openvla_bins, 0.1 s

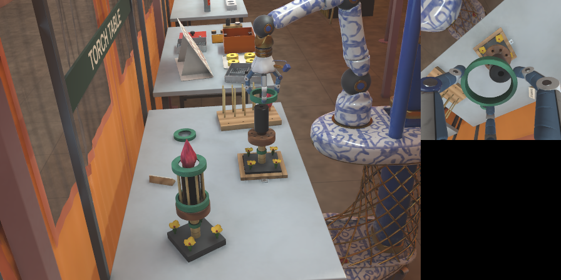R 195 -172 1674, 5 86 50, -89 27 -37, 95, tips 0 -58 147, 46 26 147, -49 27 147. Base. Camera 985, -6 -87 -49

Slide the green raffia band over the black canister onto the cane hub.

127 132 125 128 128 128 144 128 128 128 128 128 128 128 128 128 128 128 128
